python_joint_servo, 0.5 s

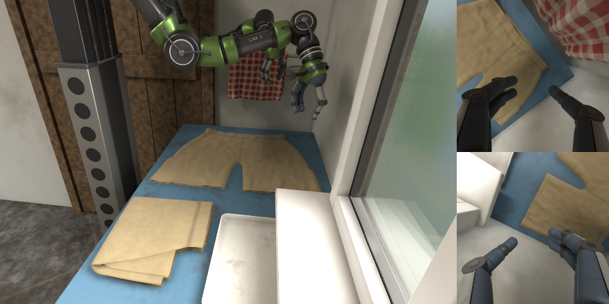R joints -12 29 77 -36 -88 -118, 670 -167 306, 0 0 -100, -58 82 0, 49, tips 0 -34 146, 12 33 147, -12 33 147. L joints -11 11 103 -37 -88 -133, 565 213 307, 1 10 -99, 70 71 7, 50, tips 0 34 145, 12 -33 147, -12 -33 147. Torso joints 797. Base. Camera 546 -990 597, -12 87 -48, 99 15 2
right.servo_j([-0.201, 0.513, 1.344, -0.628, -1.534, -2.062])
right.gripper.move(0.049)
right.move_thumb(0.000, -0.034, 0.146)
right.move_index(0.012, 0.033, 0.147)
right.move_middle(-0.012, 0.033, 0.147)
left.servo_j([-0.185, 0.198, 1.798, -0.650, -1.542, -2.329])
left.gripper.move(0.050)
left.move_thumb(0.000, 0.034, 0.145)
left.move_index(0.012, -0.033, 0.147)
left.move_middle(-0.012, -0.033, 0.147)
torso.move(0.797)
base.move(0.000, 0.000, 0.000)

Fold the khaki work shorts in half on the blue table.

right.servo_j([-0.200, 0.508, 1.330, -0.629, -1.520, -2.052])
right.gripper.move(0.050)
left.servo_j([-0.184, 0.193, 1.783, -0.651, -1.525, -2.316])
torso.move(0.745)
